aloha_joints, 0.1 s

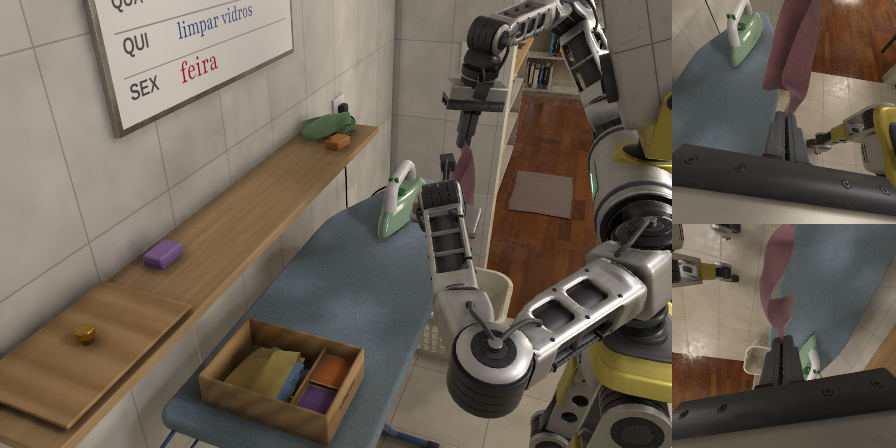R joints 150 36 -117 114 -50 84 -49, 347 -134 1235, 12 -2 -99, 91 41 10, 2. L joints 75 54 -67 129 104 -54 -27, 342 30 1132, 3 -78 -63, -99 6 -11, 2. Torso joints 485. Base. Camera 236 941 1653, 30 -81 -50, -94 -33 -2
[1.306, 0.949, -1.177, 2.248, 1.819, -0.946, -0.469, 0.02, 2.610, 0.634, -2.040, 1.990, -0.869, 1.458, -0.859, 0.02, 0.485, 0.000, 0.000, 0.000]

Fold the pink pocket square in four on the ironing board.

[1.406, 0.916, -1.201, 2.247, 1.799, -1.054, -0.381, 0.03, 2.616, 0.676, -2.069, 2.032, -0.858, 1.415, -0.754, 0.03, 0.483, 0.000, 0.000, 0.000]
